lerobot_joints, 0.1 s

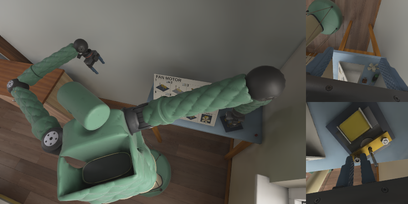R joints 26 131 -105 121 117 -16 170, 26 -796 97, 0 0 -100, -46 -89 0, 14. L joints 92 36 -80 117 104 -90 -43, 622 8 383, -12 -17 -98, 82 -58 0, 90. Torso joints 905. Base. Camera -312 -313 1296, 49 1 -87, -24 -96 -15
{"right_j1.pos": 25.8, "right_j2.pos": 131.4, "right_j3.pos": -104.7, "right_j4.pos": 120.6, "right_j5.pos": 116.5, "right_j6.pos": -16.1, "right_j7.pos": 169.6, "right_grip.pos": 13, "left_j1.pos": 91.6, "left_j2.pos": 35.9, "left_j3.pos": -80.2, "left_j4.pos": 116.8, "left_j5.pos": 103.9, "left_j6.pos": -90.0, "left_j7.pos": -43.1, "left_grip.pos": 82, "t1.pos": 904.5, "forward.pos": 0.0, "left.pos": 0.0, "turn_left.pos": 0.0}

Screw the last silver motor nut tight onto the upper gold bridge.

{"right_j1.pos": 27.0, "right_j2.pos": 131.6, "right_j3.pos": -105.0, "right_j4.pos": 120.5, "right_j5.pos": 114.7, "right_j6.pos": -17.1, "right_j7.pos": 165.3, "right_grip.pos": 23, "left_j1.pos": 91.6, "left_j2.pos": 35.9, "left_j3.pos": -80.2, "left_j4.pos": 116.8, "left_j5.pos": 103.9, "left_j6.pos": -90.0, "left_j7.pos": -43.1, "left_grip.pos": 82, "t1.pos": 904.5, "forward.pos": 0.0, "left.pos": 0.0, "turn_left.pos": 0.0}
